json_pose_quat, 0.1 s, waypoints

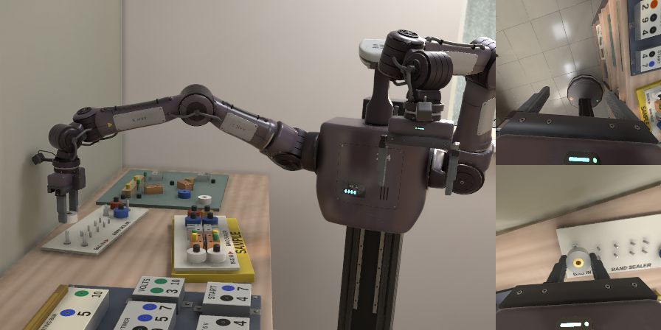R 413 -732 89, -1 1 -100, -99 -17 1, 43. L 494 137 318, 0 0 -100, 0 -100 0, 110. Base. Camera 1528 207 560, -91 -36 -22, -37 93 5
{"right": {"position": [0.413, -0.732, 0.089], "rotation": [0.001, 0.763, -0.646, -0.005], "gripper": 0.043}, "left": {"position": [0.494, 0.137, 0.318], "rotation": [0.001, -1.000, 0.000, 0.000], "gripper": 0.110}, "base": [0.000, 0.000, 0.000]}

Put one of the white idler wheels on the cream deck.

{"right": {"position": [0.420, -0.732, 0.079], "rotation": [0.000, 0.765, -0.643, -0.002], "gripper": 0.034}, "left": {"position": [0.493, 0.137, 0.318]}, "base": [0.000, 0.000, -0.001]}
